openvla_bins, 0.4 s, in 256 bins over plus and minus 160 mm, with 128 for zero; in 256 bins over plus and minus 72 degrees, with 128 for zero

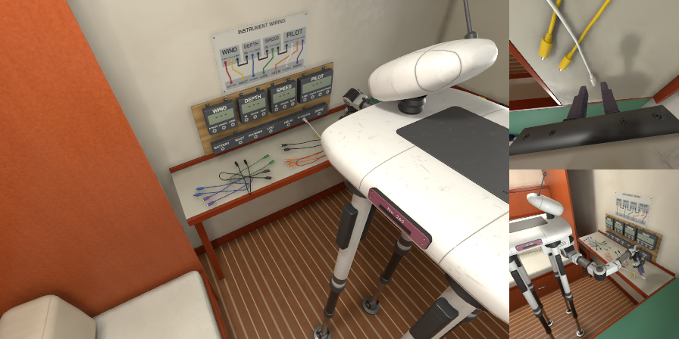R 568 -251 1426, 49 41 77, -58 -50 64, 25. Base. Camera 1705, -11 -72 -68

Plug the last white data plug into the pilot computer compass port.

134 133 137 129 127 126 57 128 128 128
